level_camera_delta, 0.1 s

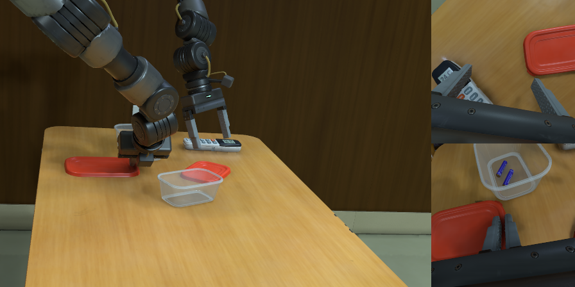R -134 453 1352, -22 64 74, 96 0 29, 8. L 38 421 1495, 34 92 -17, -66 10 -75, 103. Camera 474, 3 28 96, 99 -11 0

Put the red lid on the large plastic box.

R500502499499500500498 L502500478496532507502
